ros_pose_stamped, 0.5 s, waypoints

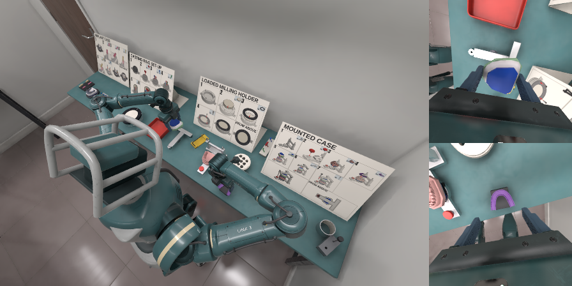R 310 -99 99, 0 1 -100, 10 -100 -1, 90. L 360 332 133, 1 0 -100, 98 19 1, 71. Base. Camera 122 -375 947, 31 46 -83, 72 -69 -11
right_pose: {position: {x: 0.3095, y: -0.0989, z: 0.0987}, orientation: {x: -0.999, y: -0.050, z: -0.001, w: 0.003}}
right_gripper: {position: 0.0896}
left_pose: {position: {x: 0.3596, y: 0.3318, z: 0.1328}, orientation: {x: 0.635, y: 0.773, z: 0.003, w: 0.005}}
left_gripper: {position: 0.0706}
base: {forward: 0.0000, left: 0.0000, turn_left: 0.000}

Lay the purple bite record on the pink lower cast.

right_pose: {position: {x: 0.3075, y: -0.1043, z: 0.0209}, orientation: {x: -0.999, y: -0.048, z: -0.001, w: -0.003}}
left_pose: {position: {x: 0.3599, y: 0.3323, z: 0.1334}, orientation: {x: 0.635, y: 0.773, z: 0.003, w: 0.005}}
left_gripper: {position: 0.0570}
